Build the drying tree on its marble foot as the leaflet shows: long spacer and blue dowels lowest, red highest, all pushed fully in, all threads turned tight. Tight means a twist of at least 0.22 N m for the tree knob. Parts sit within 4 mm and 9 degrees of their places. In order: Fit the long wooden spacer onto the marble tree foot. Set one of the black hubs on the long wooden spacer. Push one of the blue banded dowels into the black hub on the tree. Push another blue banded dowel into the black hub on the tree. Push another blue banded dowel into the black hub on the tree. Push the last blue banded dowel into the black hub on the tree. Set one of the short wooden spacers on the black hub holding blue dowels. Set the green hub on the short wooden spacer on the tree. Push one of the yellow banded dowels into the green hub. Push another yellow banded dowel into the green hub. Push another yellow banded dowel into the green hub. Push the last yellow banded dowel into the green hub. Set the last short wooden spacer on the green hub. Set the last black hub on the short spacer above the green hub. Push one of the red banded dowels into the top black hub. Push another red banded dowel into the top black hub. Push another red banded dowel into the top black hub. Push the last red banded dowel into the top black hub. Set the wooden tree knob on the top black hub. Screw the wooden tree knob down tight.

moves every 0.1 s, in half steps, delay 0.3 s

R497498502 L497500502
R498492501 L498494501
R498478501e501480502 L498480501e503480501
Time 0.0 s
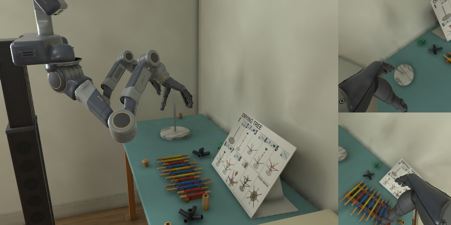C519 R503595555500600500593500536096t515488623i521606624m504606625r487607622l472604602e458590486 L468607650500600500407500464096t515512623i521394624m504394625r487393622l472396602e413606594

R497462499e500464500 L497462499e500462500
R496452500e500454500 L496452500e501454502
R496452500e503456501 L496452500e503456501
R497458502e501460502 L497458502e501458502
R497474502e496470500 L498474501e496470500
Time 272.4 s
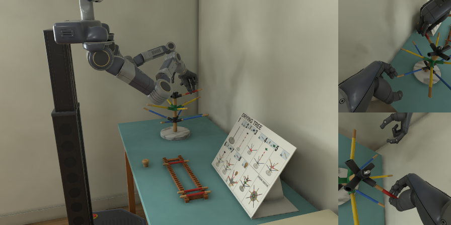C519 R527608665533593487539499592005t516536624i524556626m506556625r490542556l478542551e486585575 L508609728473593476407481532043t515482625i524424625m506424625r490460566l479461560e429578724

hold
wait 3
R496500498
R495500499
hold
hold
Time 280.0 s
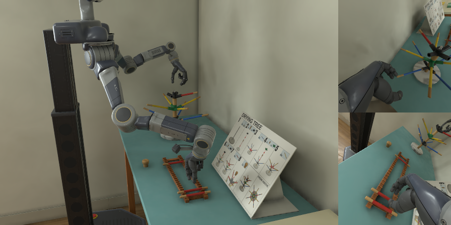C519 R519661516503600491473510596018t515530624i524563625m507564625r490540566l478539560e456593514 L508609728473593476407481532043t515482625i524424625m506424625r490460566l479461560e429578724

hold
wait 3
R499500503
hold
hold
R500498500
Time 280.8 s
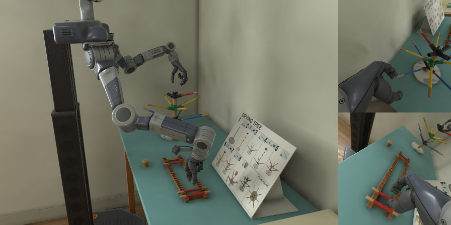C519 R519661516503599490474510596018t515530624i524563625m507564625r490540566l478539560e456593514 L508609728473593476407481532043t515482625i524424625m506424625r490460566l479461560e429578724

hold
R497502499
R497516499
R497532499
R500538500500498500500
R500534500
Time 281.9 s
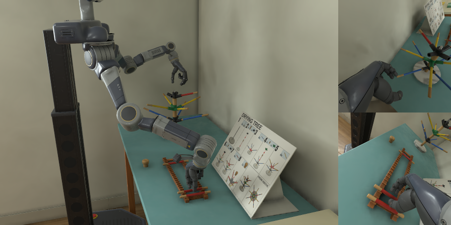C519 R520671517503599490473510596018t515530624i524563625m507564625r490540566l478539560e460593517 L508609728473593476407481532043t515482625i524424625m506424625r490460566l479461560e429578724

hold
Rt500504500i500496500m500496500
Rt500505500i500495500m500495500
Rt500505500i500495500m500495500
Rt500505500i500495500m500495500
Rt500504500i500495500m500495500
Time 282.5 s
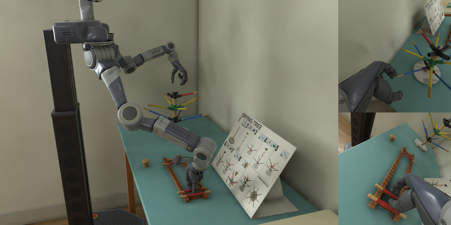C519 R519672517503599490473510596015t515532624i524561625m507562625r490540566l478539560e461593517 L508609728473593476407481532043t515482625i524424625m506424625r490460566l479461560e429578724

Rt500501500i500499500m499499500
Rt501506498i499498499m499498499l501500499
Rt501510496i499496498m499497497r500500497l501500497
hold
R498492501t501510497i499494498m500495498r500500497l501500497
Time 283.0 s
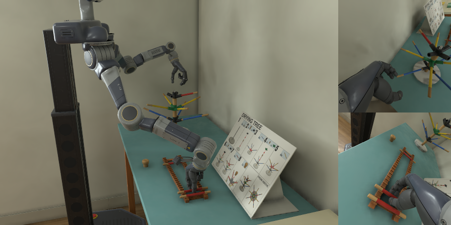C519 R519672517503599490473510596007t515535625i524557626m506557626r490540566l478539560e461593517 L508609728473593476407481532043t515482625i524424625m506424625r490460566l479461560e429578724

R498480501r500500497l501500498
R497468499m500494498l501500498e493494485
R499460498r500500497l500500498
R499458498
R497460499r500501497l500500498
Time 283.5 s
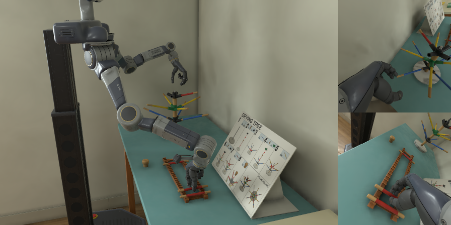C519 R520670517503599490473510596006t515536624i524557625m506557625r490540561l479539556e460593517 L508609728473593476407481532043t515482625i524424625m506424625r490460566l479461560e429578724

R497474499
hold
Rr500501498l500501499
hold
hold
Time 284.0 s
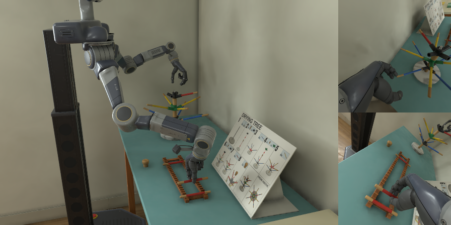C519 R519661517503599490473510596005t515536624i524557625m506557625r490541558l479540553e457592513 L508609728473593476407481532043t515482625i524424625m506424625r490460566l479461560e429578724

R491480527501496497500r500502499l500501499
R482462555502490496500
R474460577504484491500
R471464590505476485500
R468466594505472485500e464528517
R469464591507470484500
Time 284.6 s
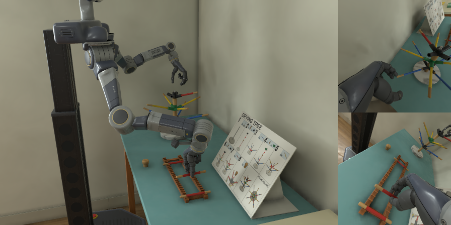C519 R518656524506599491468510594005t515536624i524557625m506557625r490543556l478541551e453595514 L508609728473593476407481532043t515482625i524424625m506424625r490460566l479461560e429578724

R470462589507470484500
R469462587507468484500
R471462583507468484500
R472460580508470483500
R472458578507470481500
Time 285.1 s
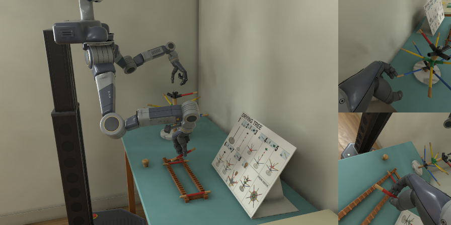C519 R510646550522597500446513583005t515536624i524557625m506557625r490543556l478541551e443603520 L508609728473593476407481532043t515482625i524424625m506424625r490460566l479461560e429578724

R474456572506468482500e505500501
R473456570507468484500e516486481
R473456568507470484500e520486483
R475456567508470483500e524492497
R475456567507468481500e528494504
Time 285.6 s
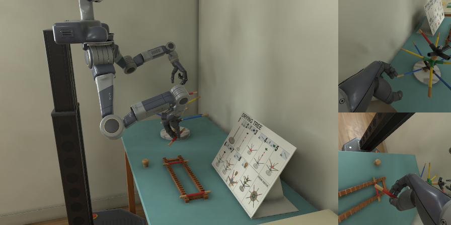C519 R503634572536592514426519565005t515536624i524557625m506557625r490543556l478541551e441606524 L508609728473593476407481532043t515482625i524424625m506424625r490460566l479461560e429578724

R475456567506468482500
R475456567506468482500
R477456566508470483500
R476456564508470483500
R476456564506468482500
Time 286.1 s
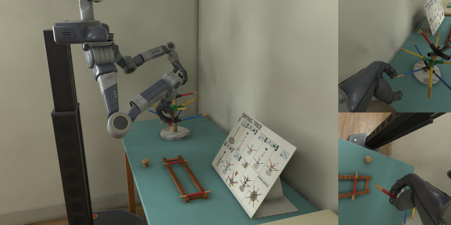C519 R497622592544584531414529542005t515536624i524557625m506557625r490543556l478541551e448604522 L508609728473593476407481532043t515482625i524424625m506424625r490460566l479461560e429578724

R477458566506468482500
R476460568507470481500
R476462568507470481500
R475464571507468481500
R476466573508468483500
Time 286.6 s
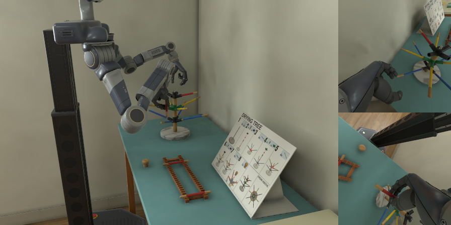C519 R491610611545575549411542518005t515536624i524557625m506557625r490543556l478541551e462599527 L508609728473593476407481532043t515482625i524424625m506424625r490460566l479461560e429578724

R477468575508470483500
R476474576506468482500
R476478580506468482500e550464559
R476484585507470481500e542466561
R476490587507470481500
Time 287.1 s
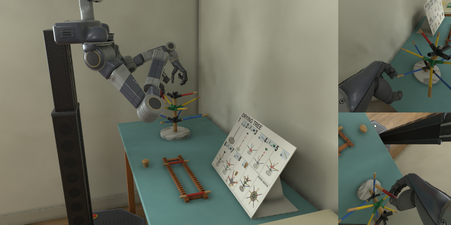C519 R484601632539564566417556495005t515536624i524557625m506557625r490543556l478541551e478592538 L508609728473593476407481532043t515482625i524424625m506424625r490460566l479461560e429578724

R476496587508468483500
R476502592508468483500
R477508593507470481500
R481514591506472482500
R483522588505472485500
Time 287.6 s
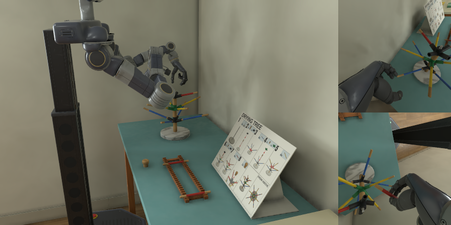C519 R478597657527554579432569476005t515536624i524557625m506557625r490543556l478541551e488583557 L508609728473593476407481532043t515482625i524424625m506424625r490460566l479461560e429578724

R489528574506476487500
R497532556505482490500
R507532526503490493500
R514528503502496496500
R510516494502498499500
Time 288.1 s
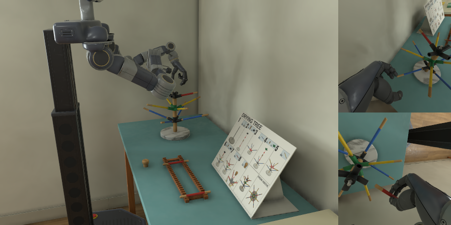C519 R473603681514547587450579465005t515536624i524557625m506557625r490543556l478541551e489579576 L508609728473593476407481532043t515482625i524424625m506424625r490460566l479461560e429578724

hold
R499500498
hold
hold
hold
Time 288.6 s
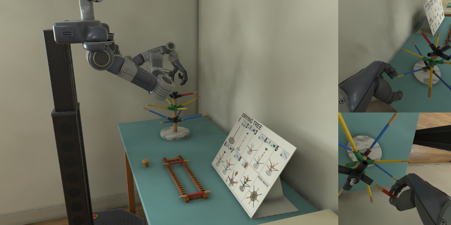C519 R475608683511546588453581464005t515536624i524557625m506557625r490543556l478541551e488580577 L508609728473593476407481532043t515482625i524424625m506424625r490460566l479461560e429578724

hold
hold
hold
R499498494
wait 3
R505498492499502503500
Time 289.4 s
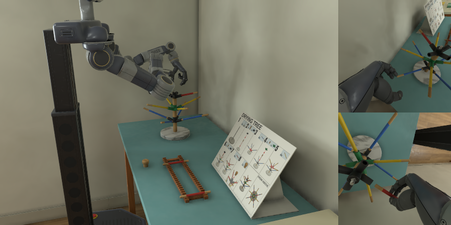C519 R475608683511546588453581464005t515536624i524557625m506557625r490543556l478541551e488580577 L508609728473593476407481532043t515482625i524424625m506424625r490460566l479461560e429578724

R511496491499504503500
R508496493
R502496496500502500500
R498498497
hold
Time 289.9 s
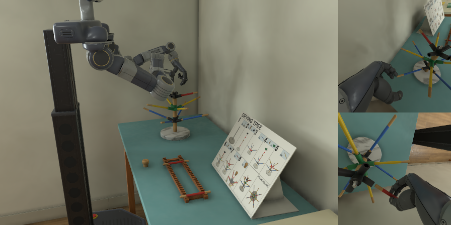C519 R477607682512546588451580465005t515536624i524557625m506557625r490543556l478541551e488580576 L508609728473593476407481532043t515482625i524424625m506424625r490460566l479461560e429578724

hold
hold
R500500500
R503500501501500502500
R503500498
R502500496
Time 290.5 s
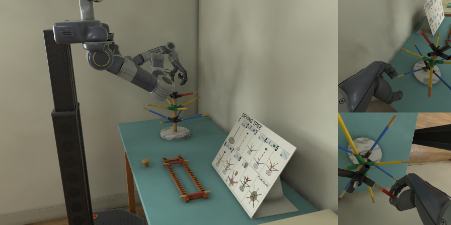C519 R477607682513547588451580465005t515536624i524557625m506557625r490543556l478541551e488580576 L508609728473593476407481532043t515482625i524424625m506424625r490460566l479461560e429578724

R502500496
R502500496
hold
R500500496
hold
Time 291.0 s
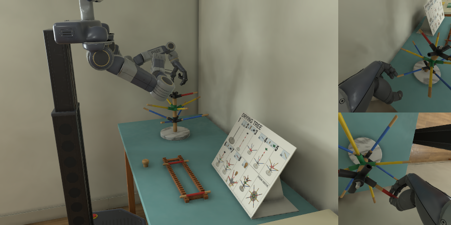C519 R478608682512546588450579465005t515536624i524557625m506557625r490543556l478541551e488580576 L508609728473593476407481532043t515482625i524424625m506424625r490460566l479461560e429578724

hold
hold
R501500497
R504502495
R509504492501498497500t500509498e506494494
R512506493
